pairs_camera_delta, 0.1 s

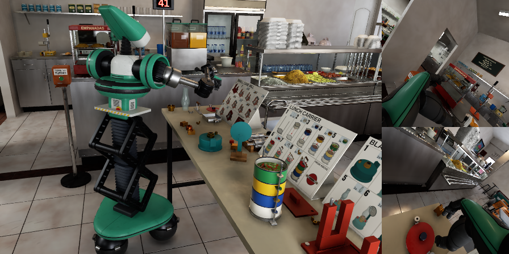R 172 -278 2141, 6 89 46, 61 -40 68, 49, tips 15 14 125, 23 78 126, 6 79 126, -10 40 66, -21 39 60. L -519 -677 2099, 9 -19 98, 96 26 -4, 96, tips 15 12 123, 21 -106 124, 4 -106 125, -13 -107 122, -28 -104 102. Base. Camera 646, 2 -94 -35

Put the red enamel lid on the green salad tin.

R: position x=-2 y=+47 z=+18 rotation rx=-5.1 ry=-1.6 rz=+3.3 grip=-5 thumb thumb_x=+0 thumb_y=+3 thumb_z=-1 index index_x=+0 index_y=-3 index_z=-1 middle middle_x=+0 middle_y=-2 middle_z=+0 ring ring_x=+0 ring_y=+0 ring_z=+0 little little_x=+0 little_y=+0 little_z=+0 | L: position x=+0 y=+0 z=+1 | base forward=+0 left=+0 turn_left=+0.0
